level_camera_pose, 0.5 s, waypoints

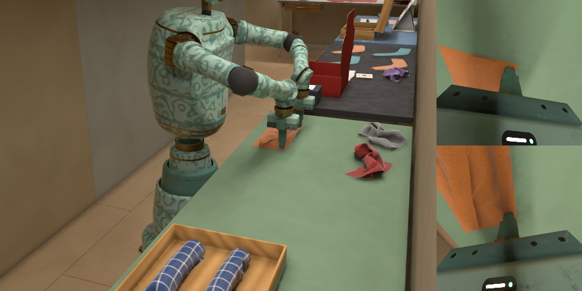R 237 698 1719, 0 100 0, 94 0 -34, 0. L 337 698 1956, 0 100 0, 93 0 -37, 0. Base. Camera 1512, 0 38 93, 100 0 0
R559674680500600500594500466000 L584674739500600500593500463000 B500500500

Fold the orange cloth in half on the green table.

R557669681500600501594500466015 L582669740500600500593500463014 B500501500
